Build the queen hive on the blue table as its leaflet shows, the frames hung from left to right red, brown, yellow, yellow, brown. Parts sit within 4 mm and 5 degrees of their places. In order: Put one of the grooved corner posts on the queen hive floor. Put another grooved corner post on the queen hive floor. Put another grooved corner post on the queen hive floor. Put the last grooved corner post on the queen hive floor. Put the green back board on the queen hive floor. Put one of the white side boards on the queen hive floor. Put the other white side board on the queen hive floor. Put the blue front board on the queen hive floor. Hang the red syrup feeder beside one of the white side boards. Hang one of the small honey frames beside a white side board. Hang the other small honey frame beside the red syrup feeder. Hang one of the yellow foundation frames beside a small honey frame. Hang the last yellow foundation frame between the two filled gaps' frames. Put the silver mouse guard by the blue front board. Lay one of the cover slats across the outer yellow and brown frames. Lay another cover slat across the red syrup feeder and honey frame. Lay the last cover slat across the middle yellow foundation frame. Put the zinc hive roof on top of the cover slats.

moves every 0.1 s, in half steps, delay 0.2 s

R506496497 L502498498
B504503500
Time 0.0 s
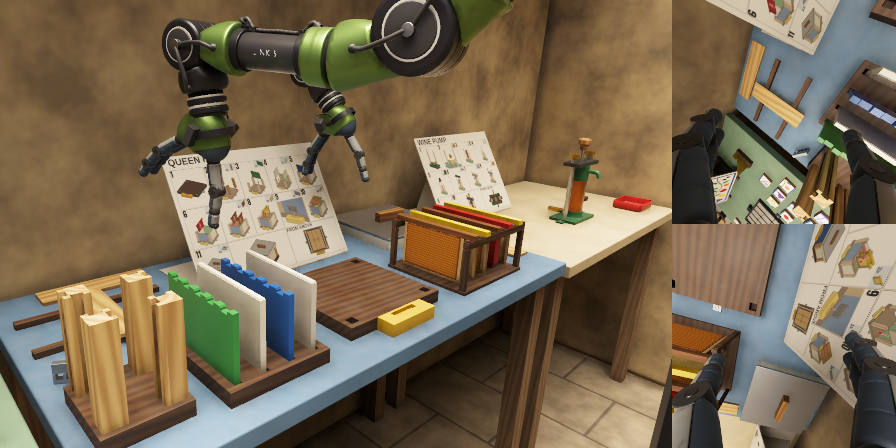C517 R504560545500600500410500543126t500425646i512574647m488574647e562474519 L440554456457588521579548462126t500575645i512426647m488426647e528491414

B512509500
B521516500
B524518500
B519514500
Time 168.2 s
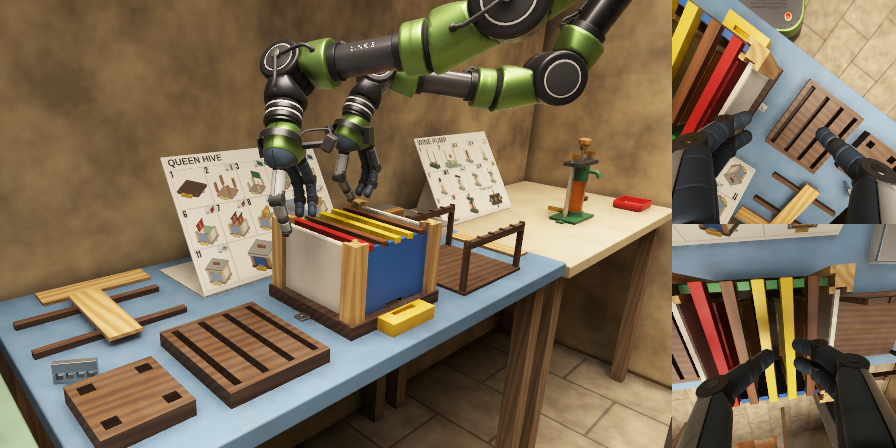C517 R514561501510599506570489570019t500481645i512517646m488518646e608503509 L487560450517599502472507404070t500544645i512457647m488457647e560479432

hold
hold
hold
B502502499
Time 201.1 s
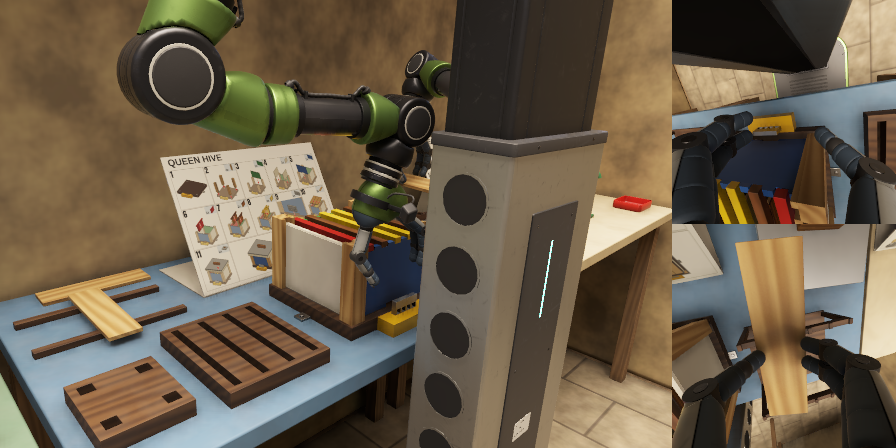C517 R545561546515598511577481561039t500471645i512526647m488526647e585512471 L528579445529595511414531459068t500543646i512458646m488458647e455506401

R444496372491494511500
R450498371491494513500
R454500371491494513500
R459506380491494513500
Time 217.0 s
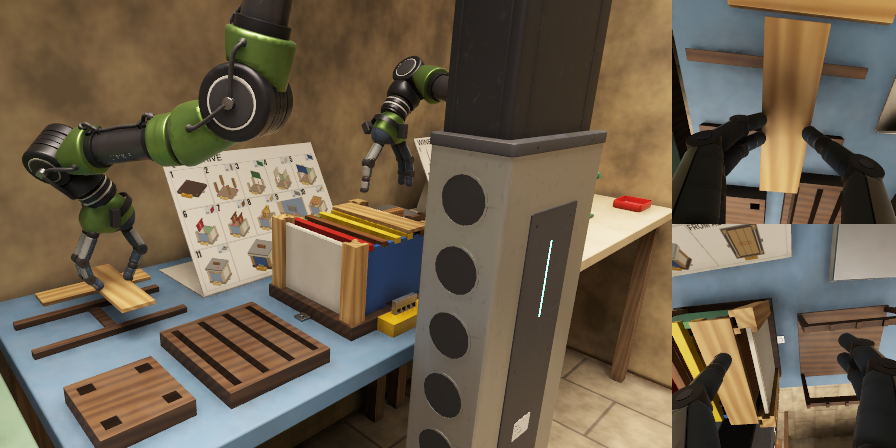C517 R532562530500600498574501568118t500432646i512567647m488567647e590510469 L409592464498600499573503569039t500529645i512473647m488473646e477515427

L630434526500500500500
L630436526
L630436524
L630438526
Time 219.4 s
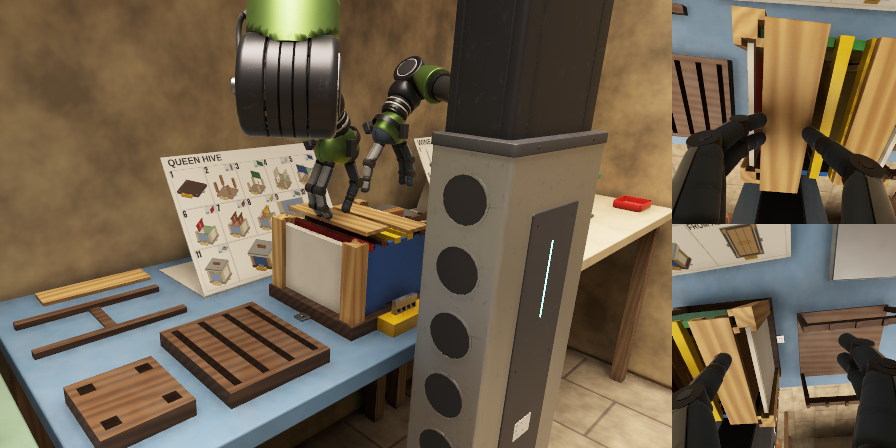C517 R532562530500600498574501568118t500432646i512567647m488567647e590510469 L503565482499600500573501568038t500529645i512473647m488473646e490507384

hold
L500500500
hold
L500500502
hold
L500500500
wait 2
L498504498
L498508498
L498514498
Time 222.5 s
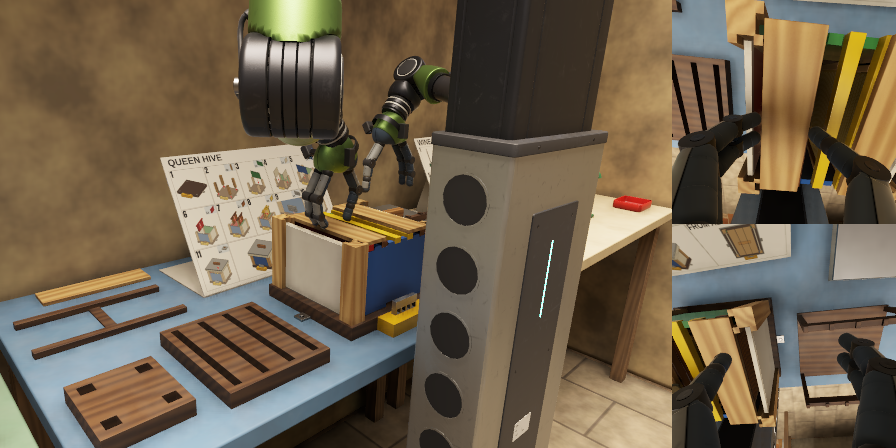C517 R532562530500600498574501568118t500432646i512567647m488567647e590510469 L503567482499600500573501568051t500535646i512467646m488467646e491507384

L434466492496468500500t500527500i500472500m500473500
L413484490494460499500t500522500i500478500m500478500
L398496490494454501500t500514500
L388502489494452501500t500509499i500491499m500491499
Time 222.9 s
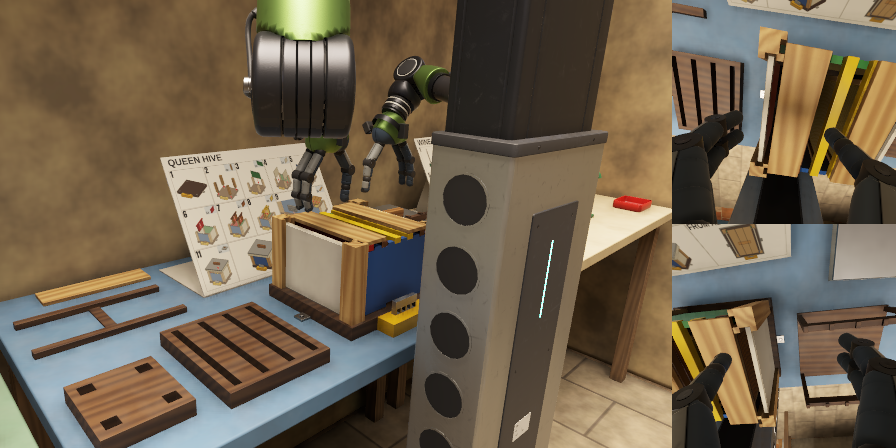C517 R532562530500600498574501568118t500432646i512567647m488567647e590510469 L495559481499600498564502577107t500563646i512439647m488439647e498507383

L383508489494452503500m500495500
L379512487494452503500i500497500
L375514486494452503500
L373518486496452504500
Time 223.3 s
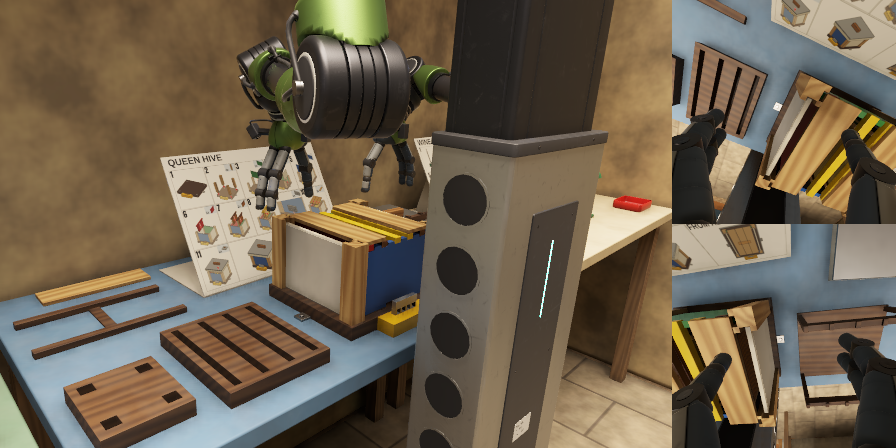C517 R532562530500600499574501568118t500432646i512567647m488567647e590510469 L477560479500600494541505591126t500575645i512426646m488426646e508508390

L371520486496450504500
L371526488496450504500
L366530489496450502500
L366536493496452502500
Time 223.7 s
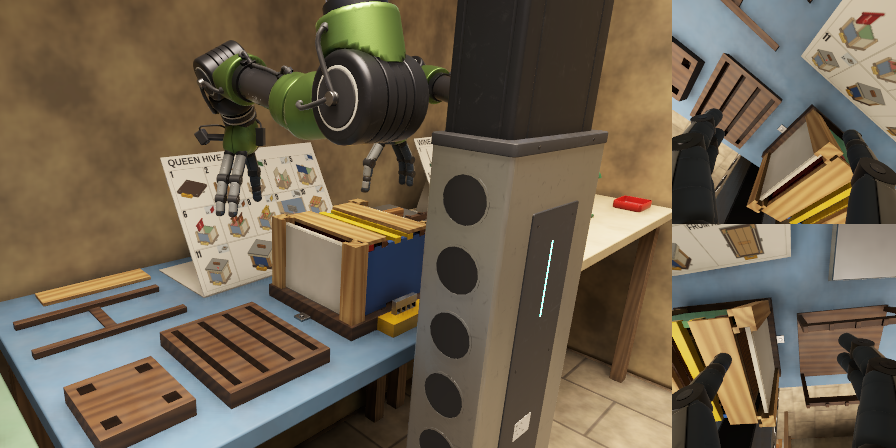C517 R532562530500600499574501568118t500432646i512567647m488567647e590510469 L456563477501600492514508599126t500575645i512426647m488426647e511511403

L364540497498452502500
L367548503498454504500
L370556510498454504500
L376562518500456504500
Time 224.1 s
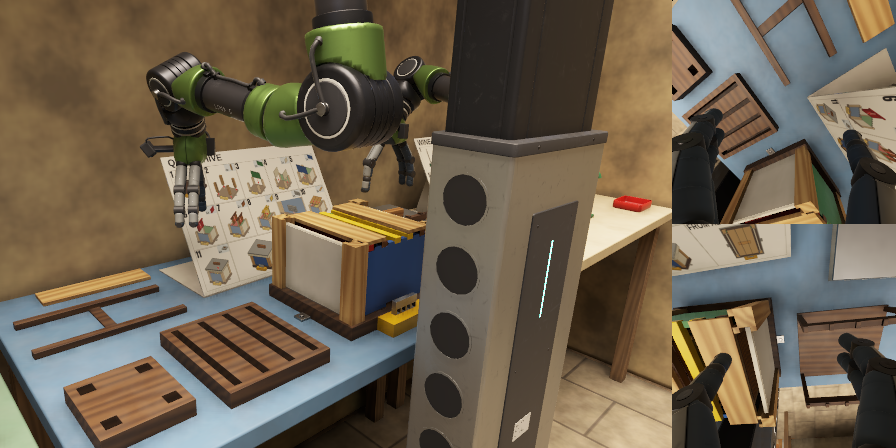C517 R532562530500600498574501568118t500432646i512567647m488567647e590510469 L434569476504599490486510598126t500575645i512426647m488426647e502515415

L379568525500458504500
L385574531502458504500
L388580536502460504500
L394582536504460504500
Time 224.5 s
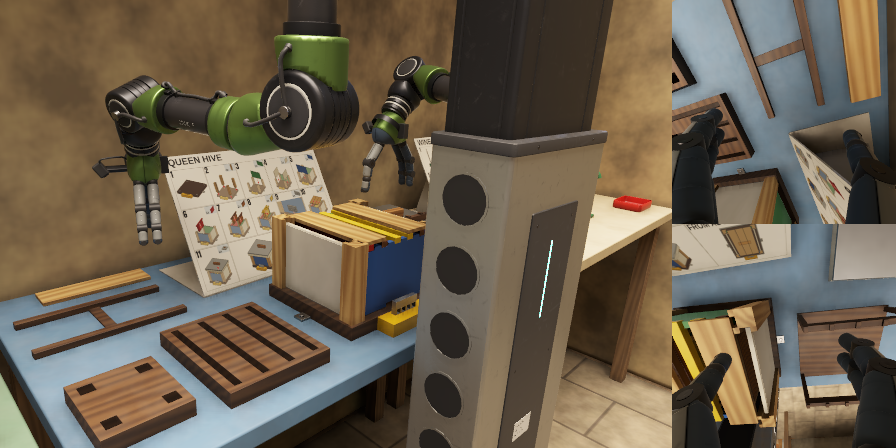C517 R532562530500600498574501568118t500432646i512567647m488567647e590510469 L413579479505599491461511591126t500575645i512426647m488426647e488516425

L400584535503462506500
L417576530503466506500
L437562524502472504500
L460540516502482504500
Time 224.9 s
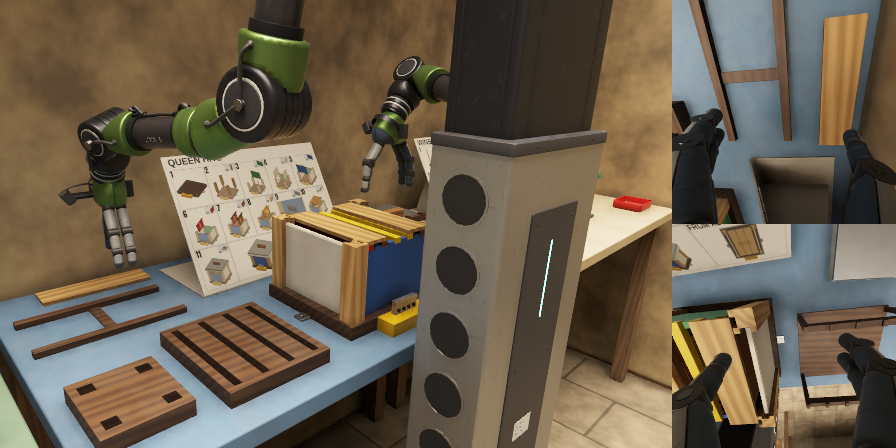C517 R532562530500600498574501568118t500432646i512567647m488567647e590510469 L395593485506600493441509580126t500575645i512426647m488426647e472513434

L479520510
hold
hold
hold
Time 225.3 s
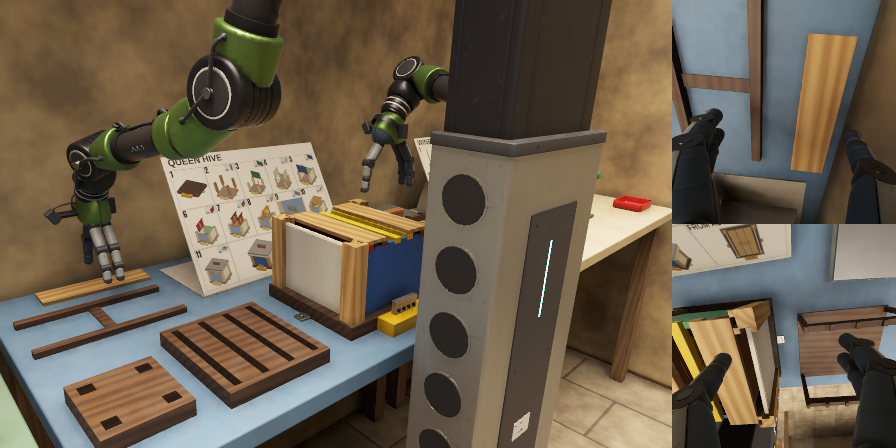C517 R532562530500600498574501568118t500432646i512567647m488567647e590510469 L388600487505600495433507574126t500575645i512426647m488426647e466511437

hold
L500510504500498500500
L499522508
L497532508
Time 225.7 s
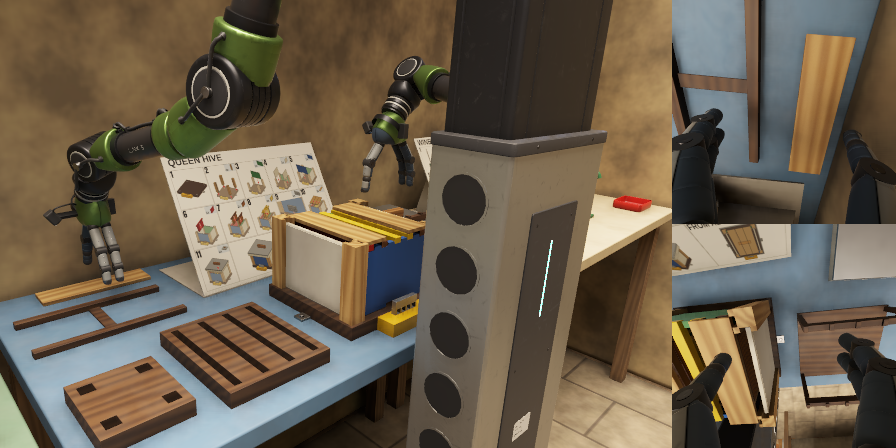C517 R532562530500600498574501568118t500432646i512567647m488567647e590510469 L387600488505600495433507574126t500575645i512426647m488426647e466511437

L497536506
L500536502
L500532500
L502524498
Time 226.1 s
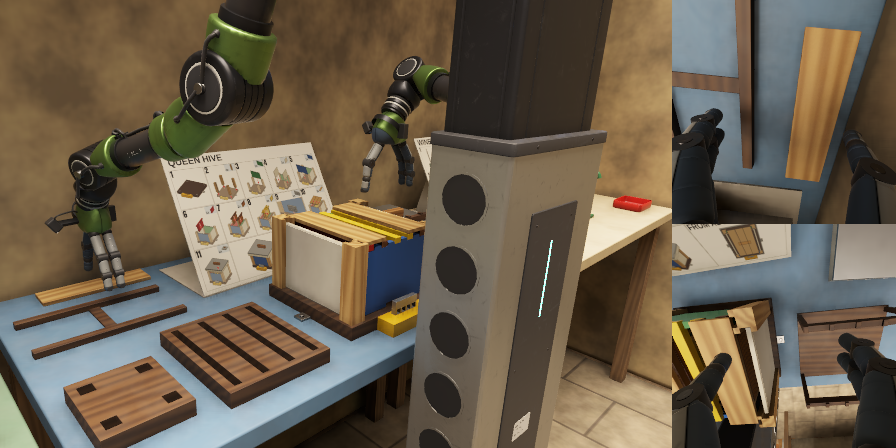C517 R532562530500600498574501568118t500432646i512567647m488567647e590510469 L387606489505600495432507573126t500575645i512426647m488426647e462509440

L500516498
L504508498
L506504497
L511500493
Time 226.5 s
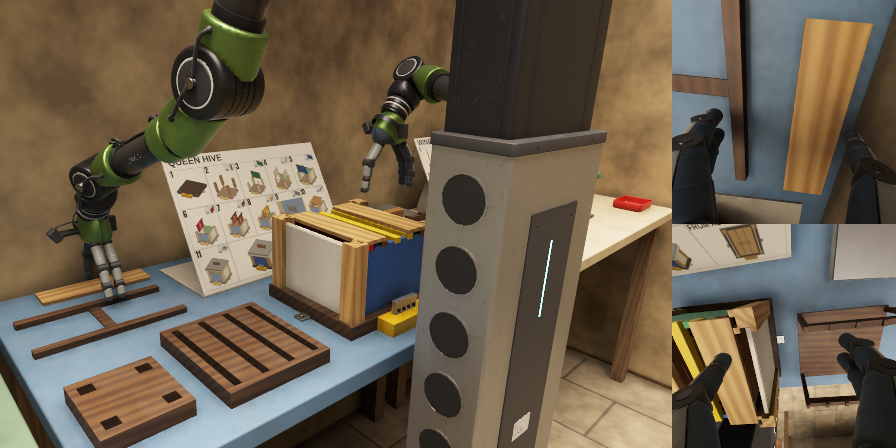C517 R532562530500600498574501568118t500432646i512567647m488567647e590510469 L387610489505600495432507573126t500575645i512426647m488426647e460508441

L513498487
L516498483
L518498482
L518498482
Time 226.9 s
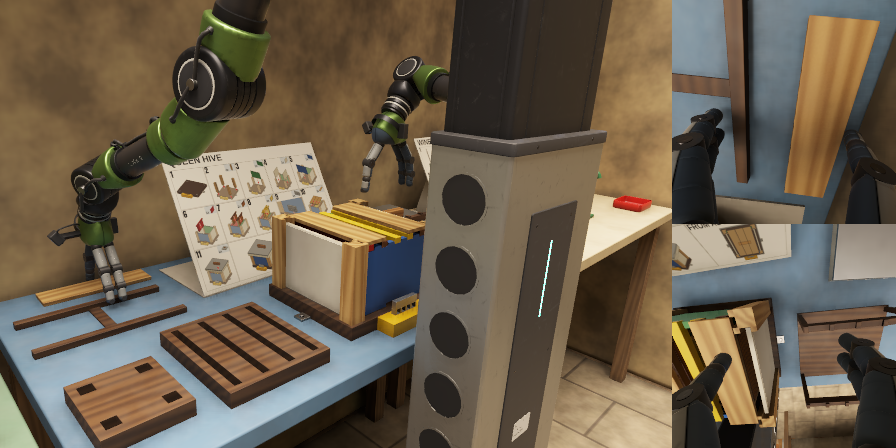C517 R532562530500600498574501568118t500432646i512567647m488567647e590510469 L388610488505600495432507573126t500576645i512426647m488426647e462510440

L518500482
L513498485
L511498489
L502486496
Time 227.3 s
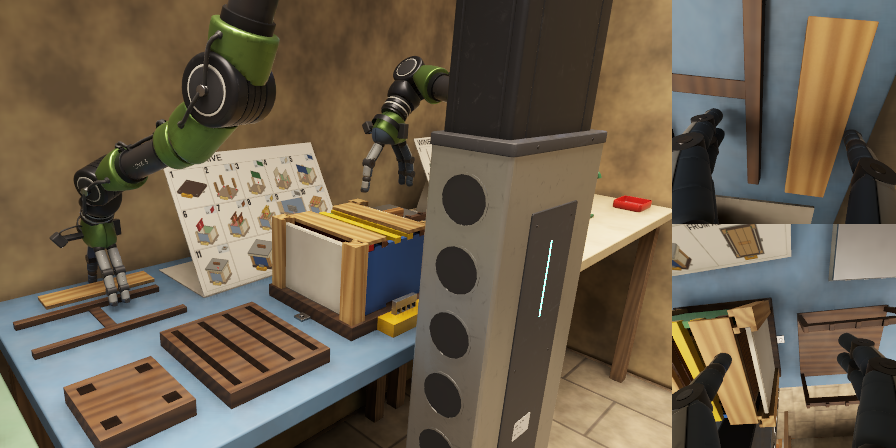C517 R532562530500600498574501568118t500432646i512567647m488567647e590510469 L391610485505600495432507573126t500576645i512426647m488426647e466511437

L498476502t500495500i500504500m500504500
L495468506502500502500t500487500i500512500m500512500
L495468506
L495472506t500488500i500511499m500510499
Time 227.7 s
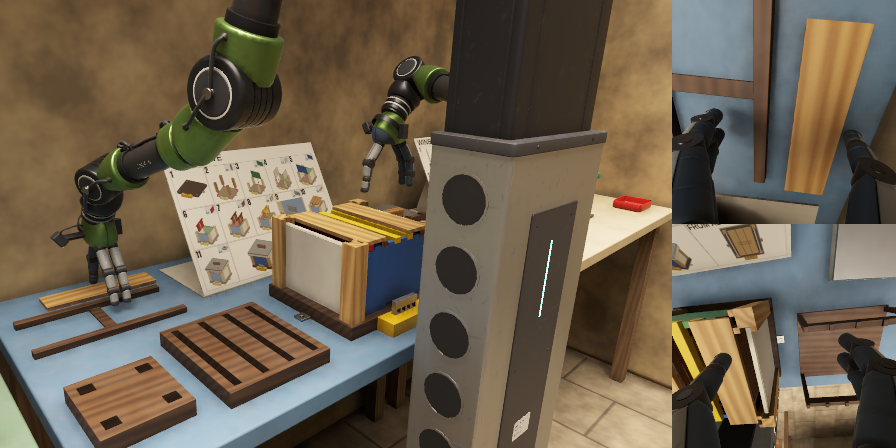C517 R532562530500600498574501568118t500432646i512567647m488567647e590510469 L391608484505600495432507573126t500573645i512429647m488428647e467512436

L493474505t500488500i500511500m500510500
L495480508t500488500i500511500m500511500
L495482508502500500500t500488500i500512500m500512500
L495488508t500488500i500511500m500511500
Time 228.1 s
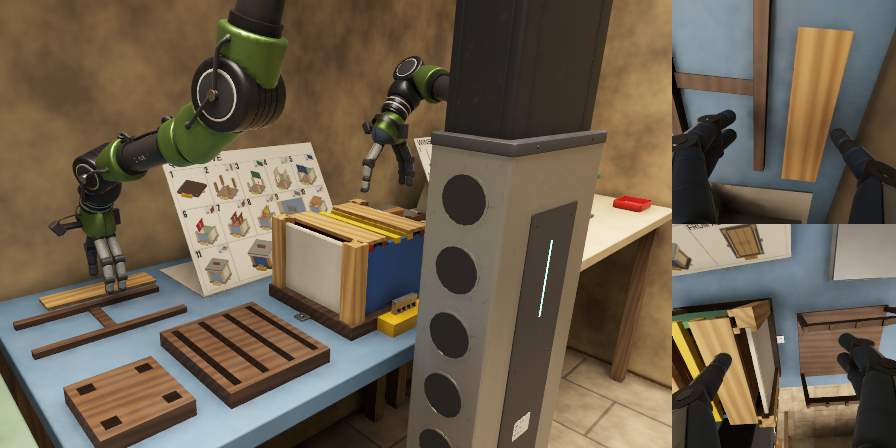C517 R532562530500600498574501568118t500432646i512567647m488567647e590510469 L390604485504600495432506573097t500557646i512444647m488443647e468512436

L495492506502500502500t500488500i500511500m500511500
L493494505t500490500i500511500m500512500
L495496506t500497500i500503500m500503500
L495498506t500498500i500502500m500502500
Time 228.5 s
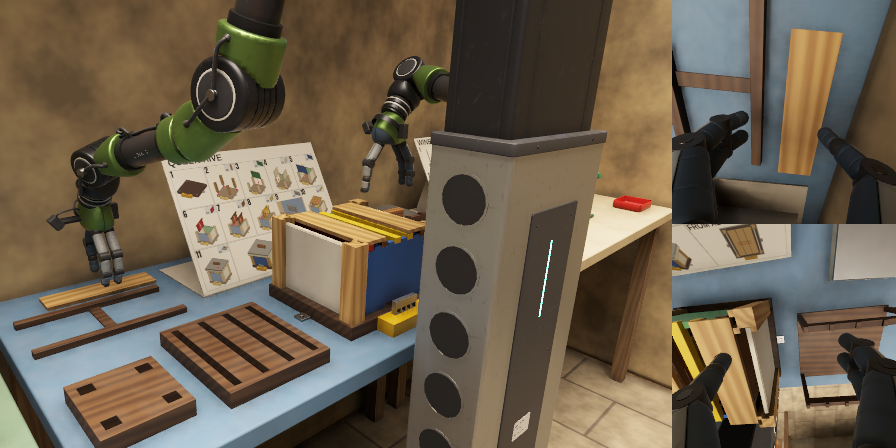C517 R532562530500600498574501568118t500432646i512567647m488567647e590510469 L389602487503600496432505573069t500543646i512457647m488456647e468512436

L495498506502500500500t500498500i500502500m500501500
L495500506t500493499i500505499m500506499
L495498506502500502500t500499500i500501500m500501500
L495498506t500494499i500504499m500505499
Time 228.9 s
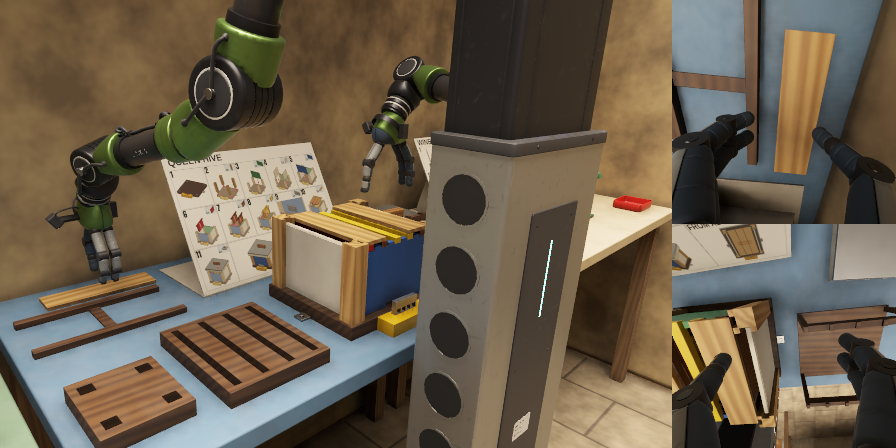C517 R532562530500600498574501568118t500432646i512567647m488567647e590510469 L388602488503600497432504573060t500538645i512462647m488461647e467511437

L495498508t500502500i500500501m500501500
L495498508m500501500
L495498508i500499500
L495498506502500500500
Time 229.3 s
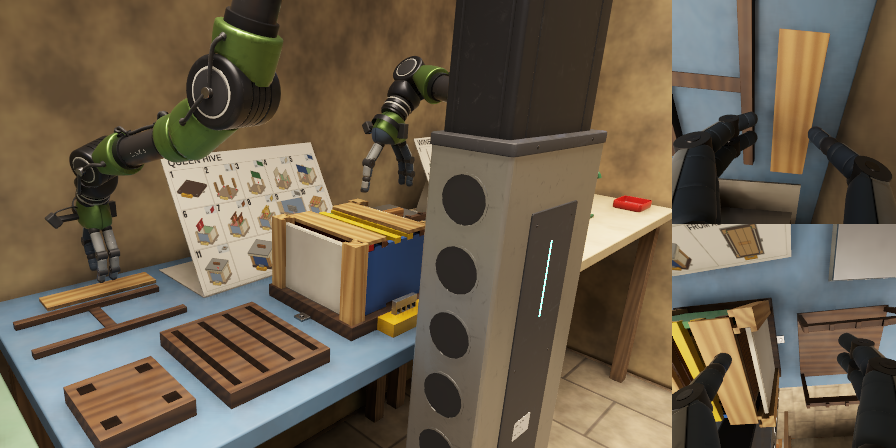C517 R532562530500600498574501568118t500432646i512567647m488567647e590510469 L387602489502600497432503573055t500535645i512463647m488464646e466511438

L495498506
L495498506502500502500
L495498506
hold
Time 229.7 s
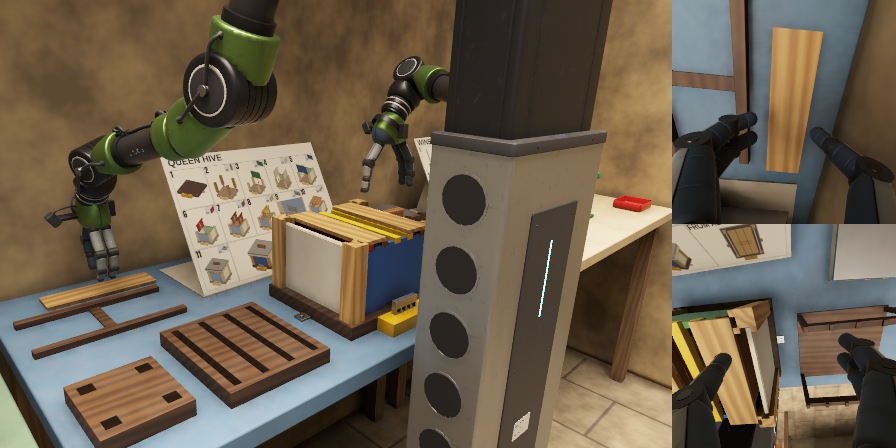C517 R532562530500600498574501568118t500432646i512567647m488567647e590510469 L386602490502600498432503573058t500538645i512463646m488463646e465511438

hold
hold
hold
hold
hold
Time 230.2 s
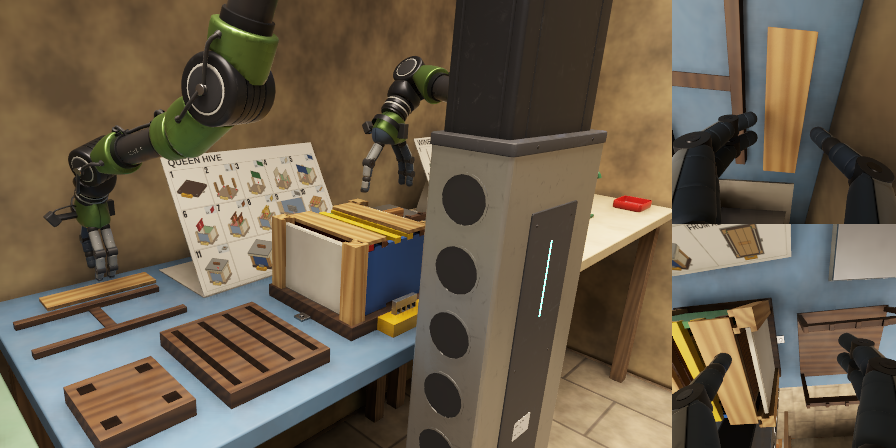C517 R532562530500600498574501568118t500432646i512567647m488567647e590510469 L385602491501600498432502573058t500538645i512463646m488463646e464510439

L502498498
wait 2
L502516498
L502534498
L502546498
L500544500
L500532498
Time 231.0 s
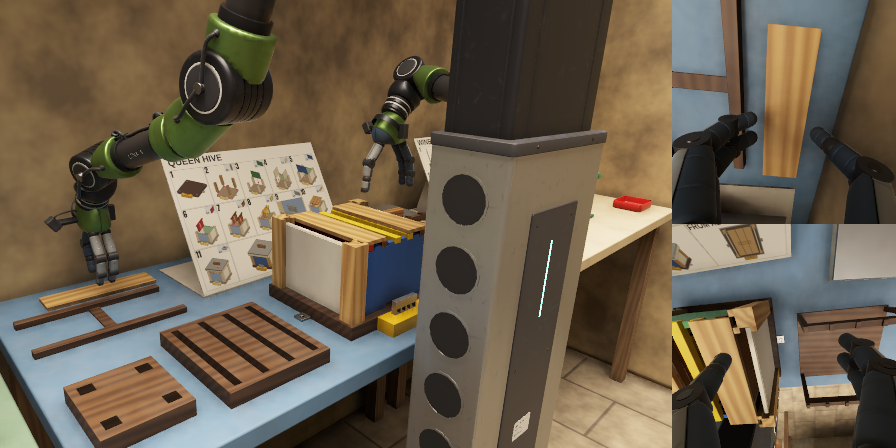C517 R532562530500600498574501568118t500432646i512567647m488567647e590510469 L385606491501600498432502573058t500538645i512463646m488463646e462510440

hold
L502504498
Lt500496500i500504500m500504500
Lt500495500i500505500m500505500
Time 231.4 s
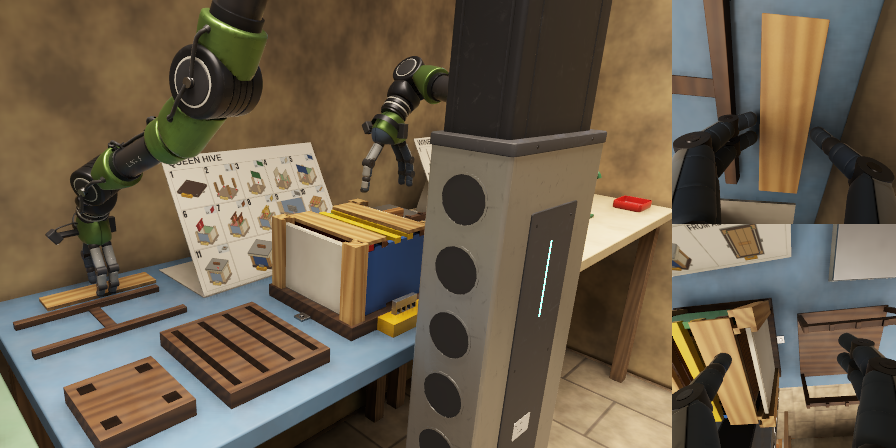C517 R532562530500600498574501568118t500432646i512567647m488567647e590510469 L385611491501600498432502573058t500538645i512463646m488463646e459508442

Lm500505500
Lt500495500i500505500m500505500
Lt500495500i500505500m500505500
Lt500499500m500505500
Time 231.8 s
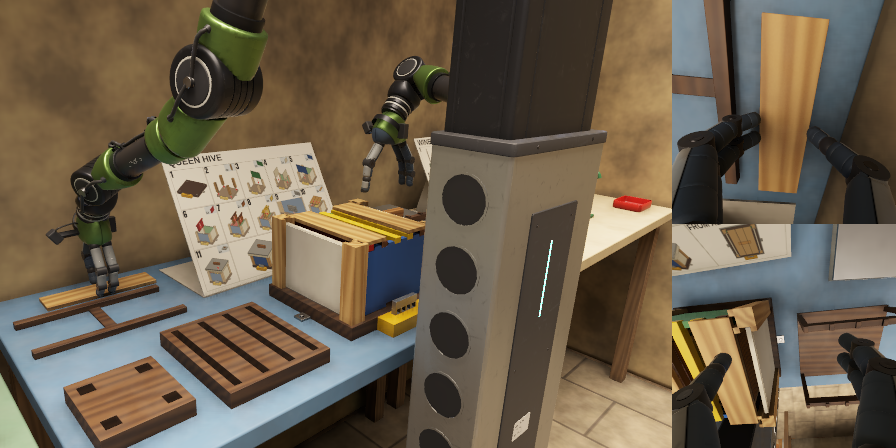C517 R532562530500600498574501568118t500432646i512567647m488567647e590510469 L385610491501600498432502573048t500533645i512467646m488468646e459508442

Lt500501500i500505500m500505500
Li500505500m500505500
Lm500505500
Lt500501500i500499500m500505500
Li500501500m500501500
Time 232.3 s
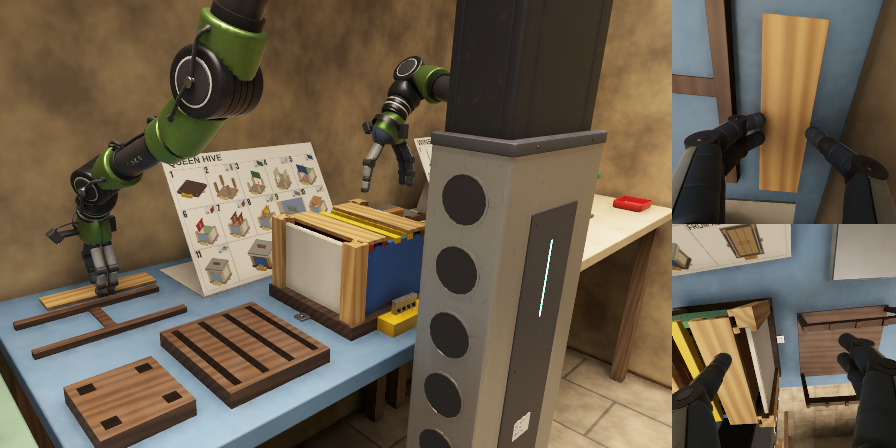C517 R532562530500600498574501568118t500432646i512567647m488567647e590510469 L385610491501600498432502573043t500533645i512473647m488473647e459508442

Lt500496499i500503499m500503499
Lt500491498i500507498m500506498
Lt500488498i500509498m500509498
hold
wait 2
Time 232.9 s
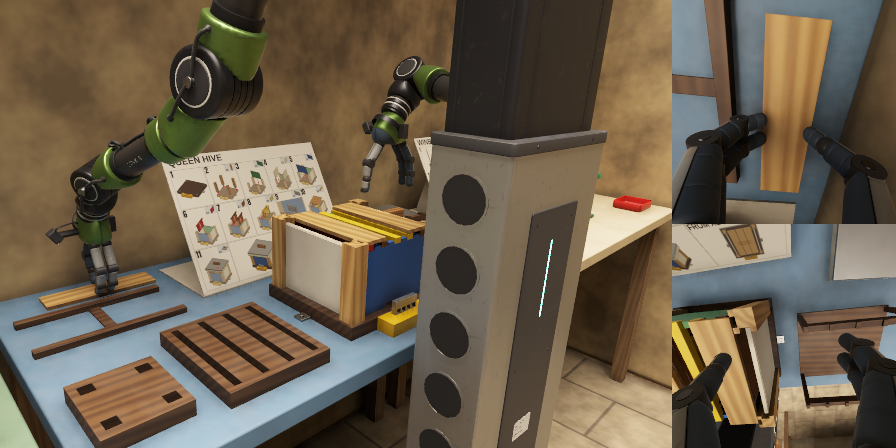C517 R532562530500600498574501568118t500432646i512567647m488567647e590510469 L385610491501600498432502573039t500529645i512473646m488473646e460508442

Lt500492498
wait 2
L502498498
L502482500
L502464500
L502452500
L502450498
L502464498
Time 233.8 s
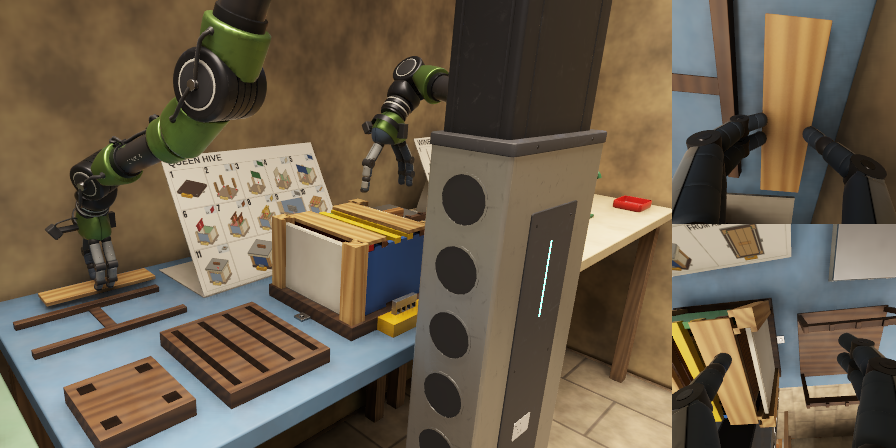C517 R532562530500600498574501568118t500432646i512567647m488567647e590510469 L385606491501600498432502573039t500529645i512474646m488474646e462510440

hold
hold
hold
hold
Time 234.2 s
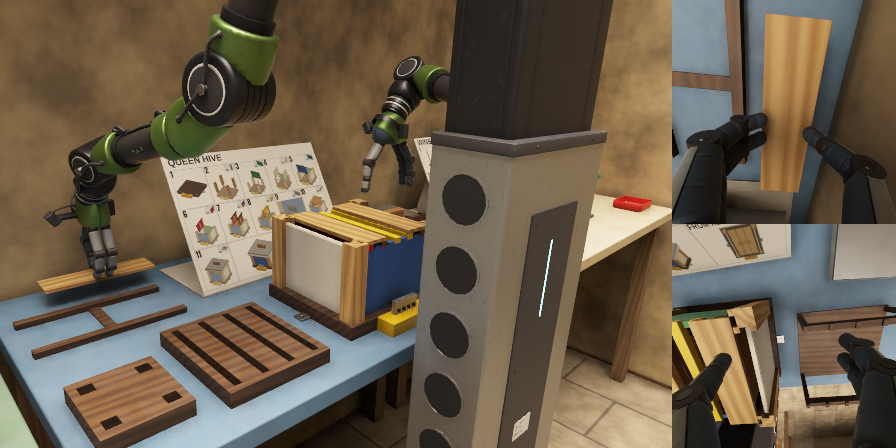C517 R532562530500600498574501568118t500432646i512567647m488567647e590510469 L385602491501600498432502573039t500529645i512474646m488474646e464511439

hold
L513482487500506500500
L527464472500516498500
L549442454498526498500
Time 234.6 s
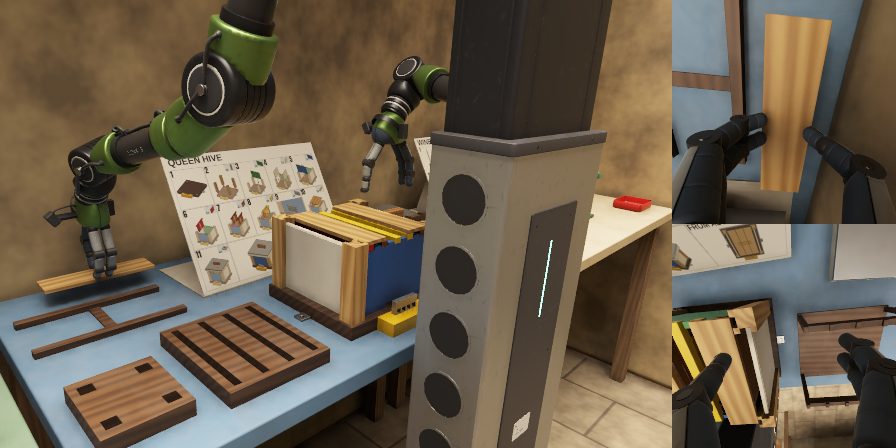C517 R532562530500600498574501568118t500432646i512567647m488567647e590510469 L385601491501600498432502574039t500529645i512474646m488474646e465511438

L566424444498534498500
L582416439496540498500
L592412440496542498500
L605416452496544498500
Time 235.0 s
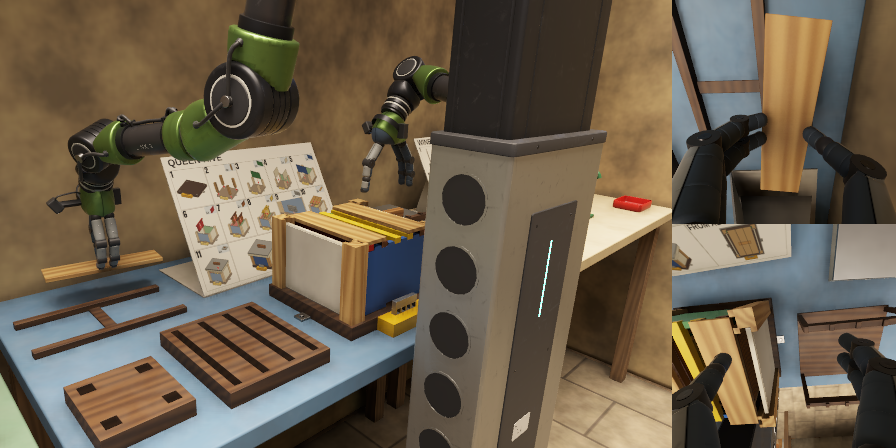C517 R532562530500600498574501568118t500432646i512567647m488567647e590510469 L395590482502600497446504584039t500529645i512474646m488474646e478514430

L614422465498544496500
L624430480498544496500
L629436492498542496500
L632442502498542498500
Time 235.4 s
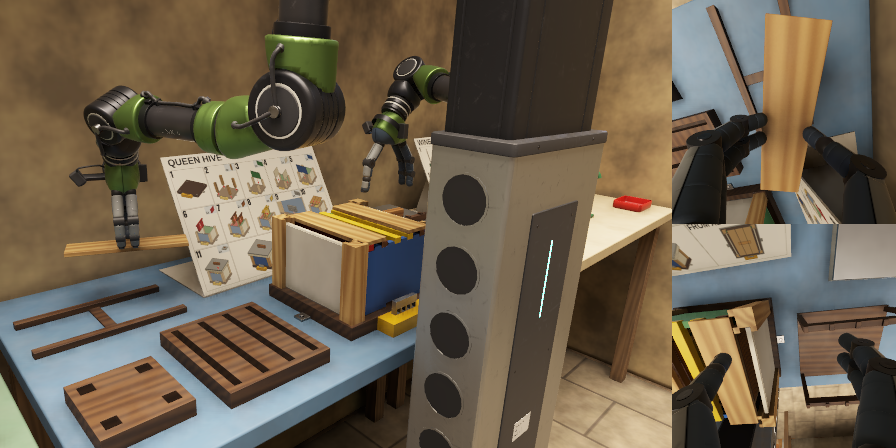C517 R532562530500600498574501568118t500432646i512567647m488567647e590510469 L413577476502600495469505595039t500529645i512474646m488474646e493516422

L636446511498542498500
L637450517500540498500
L637456519500540496500
L639462521500542496500
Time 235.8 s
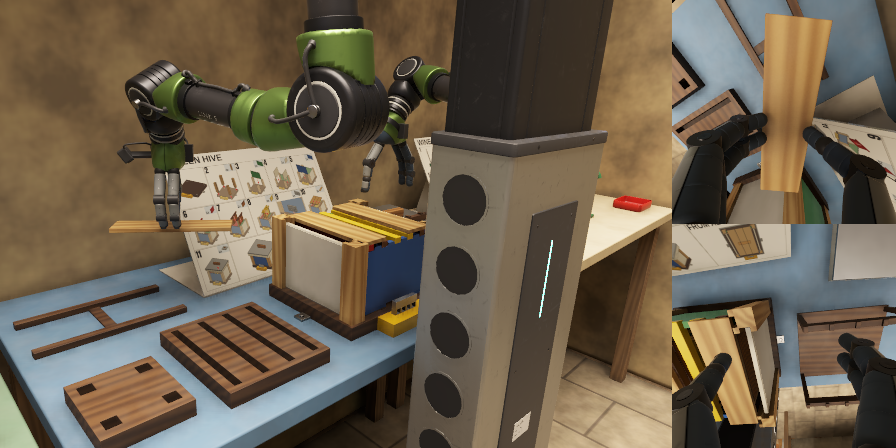C517 R532562530500600498574501568118t500432646i512567647m488567647e590510469 L435568477501600494492506600039t500529645i512474646m488474646e506514412

L638468523500542496500
L640474525502542496500
L642480528502542496500
L642486528502542498500
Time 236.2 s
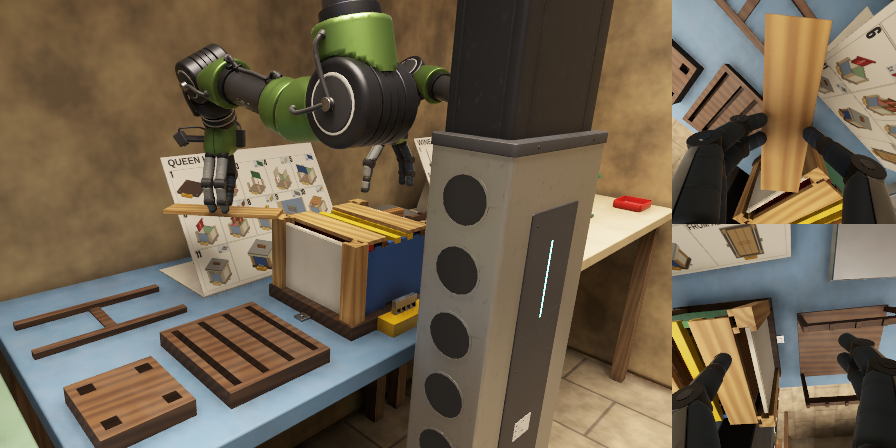C517 R532562530500600498574501568118t500432646i512567647m488567647e590510469 L457562481500600494516506598039t500529645i512474646m488474646e509511401

L644490530502544498500
L644494530504544496500
L644496528504544496500
L644500526504546496500
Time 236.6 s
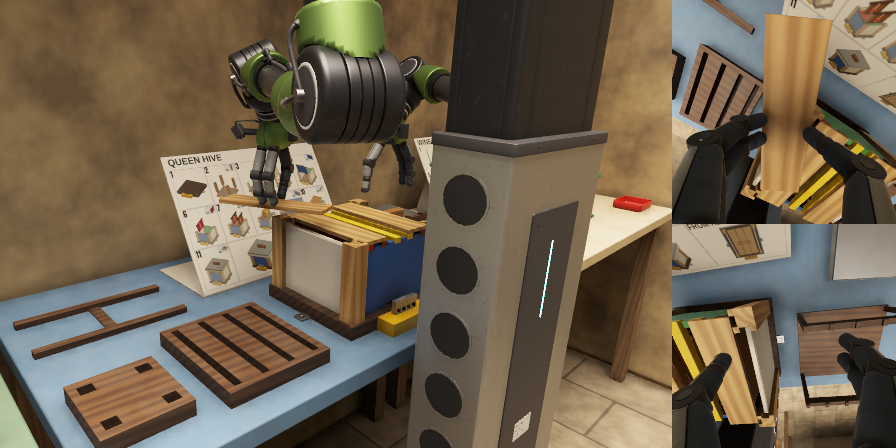C517 R532562530500600498574501568118t500432646i512567647m488567647e590510469 L481560485499600495540505591039t500529645i512474646m488474646e502509391

L642502526504546498500
L630508522504544498500
L613514519504540498500
L581524514502530498500
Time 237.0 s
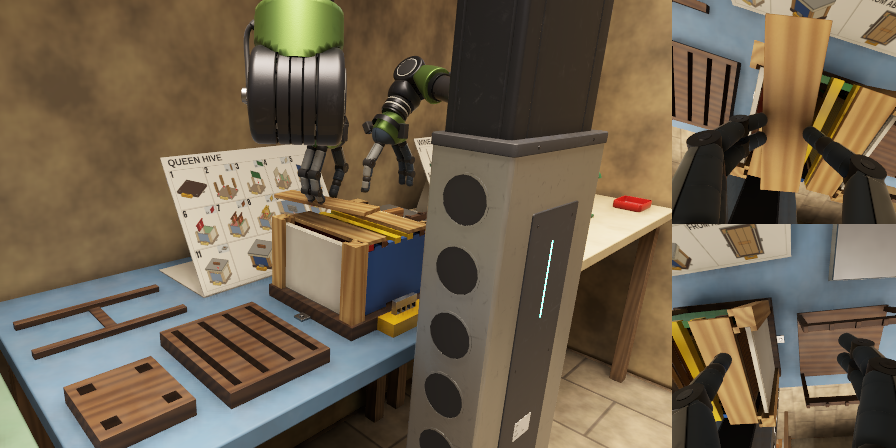C517 R532562530500600499574501568118t500432646i512567647m488567647e590510469 L504560489498600497563503578039t500529645i512474646m488474646e489510391

L551534509502518498500
L526528504
hold
L502506498500502498500
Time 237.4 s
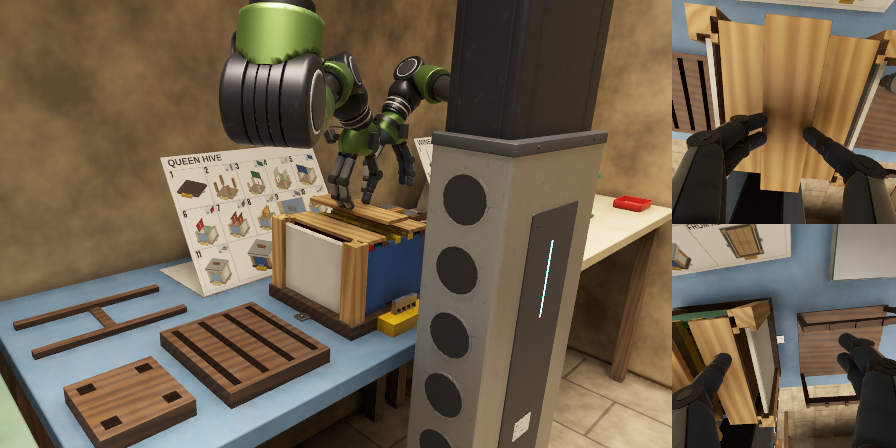C517 R532562530500600498574501568118t500432646i512567647m488567647e590510469 L514564491498600499572502569039t500529645i512474646m488474646e485511395

hold
hold
hold
L500502502
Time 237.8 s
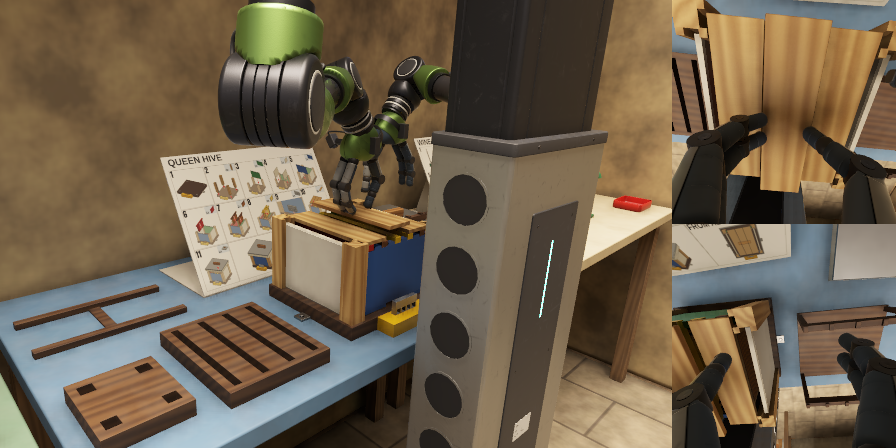C517 R532562530500600498574501568118t500432646i512567647m488567647e590510469 L515565491499600499573502568039t500529645i512474646m488474646e485511395

L498504502
L498506502
L498508500
L500516500
L500522498
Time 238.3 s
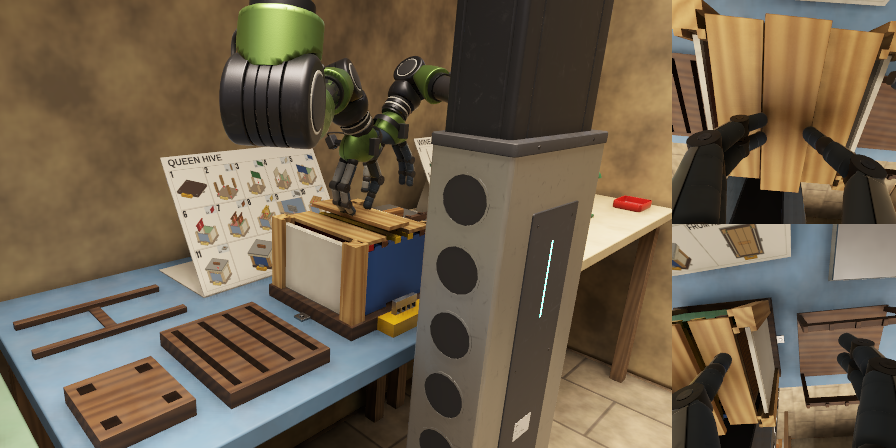C517 R532562530500600498574501568118t500432646i512567647m488567647e590510469 L514566491499600499573502568039t500529645i512474646m488474646e485511396

L500518498
L500510498
hold
hold
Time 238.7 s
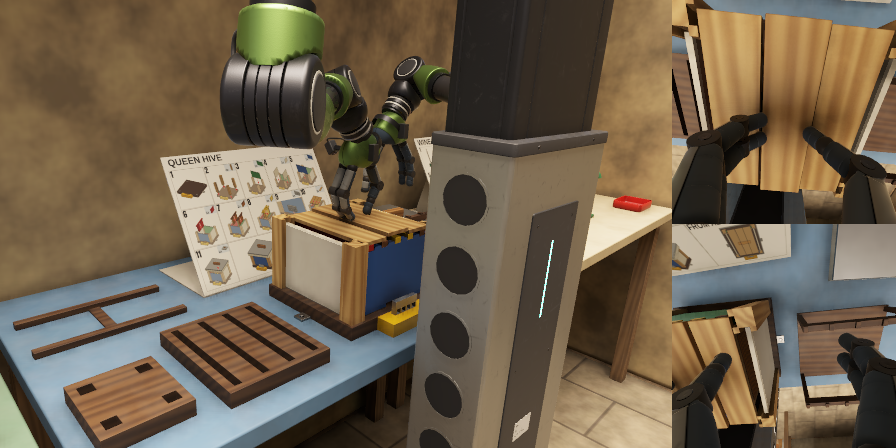C517 R532562530500600498574501568118t500432646i512567647m488567647e590510469 L514569491499600499573502568039t500529645i512474646m488474646e485511395

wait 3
Lt500493498i500506498m500507498
Lt500497499i500502499m500502499
Lt500501501i500497500m500497500
Lt500503501i500495500m500495500
Lm500495500
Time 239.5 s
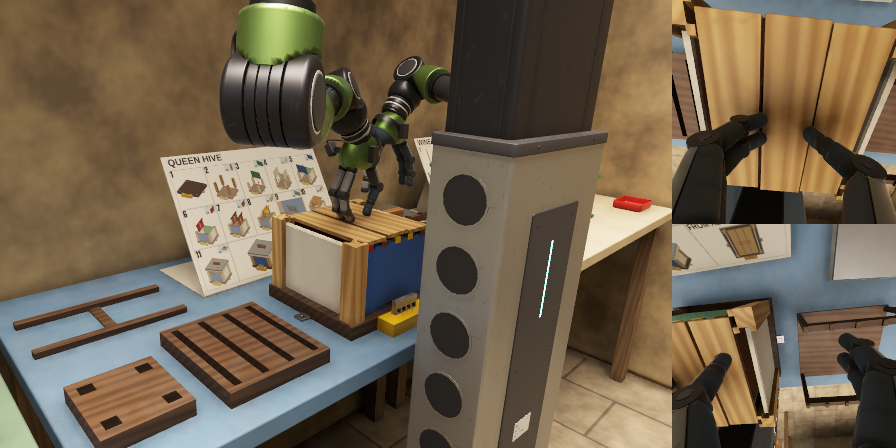C517 R532562530500600498574501568118t500432646i512567647m488567647e590510469 L514569491499600499573502568039t500530644i512474646m488474646e485511395

hold
L500488500
L500468500
L500452500
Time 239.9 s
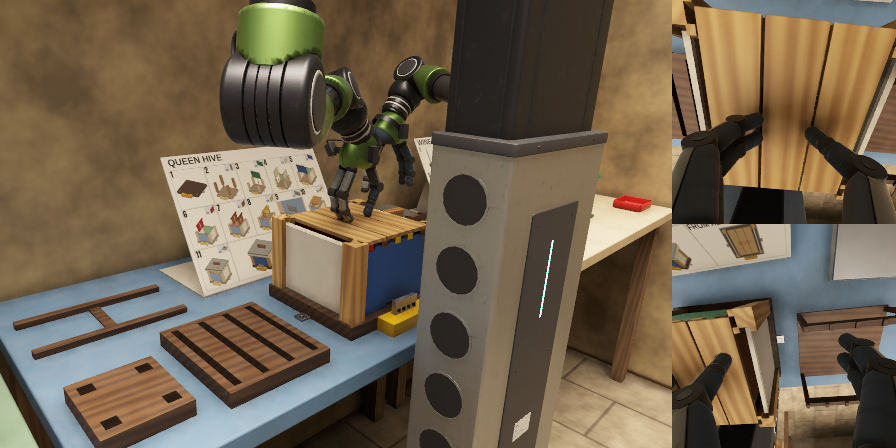C517 R532562530500600498574501568118t500432646i512567647m488567647e590510469 L514569491499600499573502568046t500532645i512469646m488469646e485511395

L502444500
L502454498
L500470498
hold
